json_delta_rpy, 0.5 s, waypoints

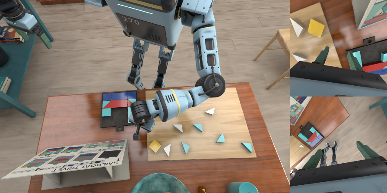R 461 -294 408, 0 0 -100, 0 -100 0, 110. L 532 196 81, 0 0 -100, -5 -100 0, 59. Camera 748 328 918, -40 -20 -89, -41 91 -2

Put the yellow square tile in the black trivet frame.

{"right": {"position": {"x": 0.0, "y": -0.1, "z": 0.0}}, "left": {"position": {"x": 43.3, "y": 82.3, "z": -9.6}, "rotation": {"roll": 0.1, "pitch": 0.3, "yaw": -12.6}}}
